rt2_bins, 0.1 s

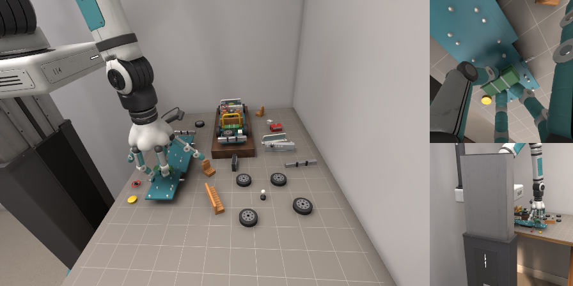R 388 -145 69, 0 0 -100, -8 -100 0, 22, tips 0 -20 147, 105 -34 136, 11 15 147, -11 15 147, -105 -34 136. Base. Camera 571 -560 406, -6 84 -55, 99 0 -11

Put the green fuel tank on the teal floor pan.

0 128 128 125 128 127 128 243 128 128 128 128 128 128 128 128 128 128 128 128 128 128 128 128 128 128
